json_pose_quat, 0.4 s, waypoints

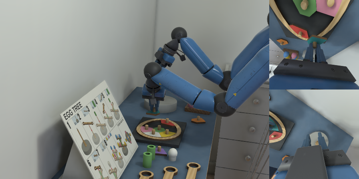R 628 -178 204, 47 4 -88, 61 -73 30, 28. L 580 10 97, 1 -50 -86, 100 2 0, 13. Base. Camera 264 1714 686, 23 -93 -28, -97 -25 5
{"right": {"position": [0.628, -0.178, 0.204], "rotation": [0.072, 0.902, 0.358, 0.232], "gripper": 0.028}, "left": {"position": [0.580, 0.010, 0.097], "rotation": [0.187, 0.677, 0.688, -0.181], "gripper": 0.013}, "base": [0.000, 0.000, 0.000]}

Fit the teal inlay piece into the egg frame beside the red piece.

{"left": {"position": [0.570, 0.009, 0.065], "rotation": [0.172, 0.724, 0.640, -0.193], "gripper": 0.000}}
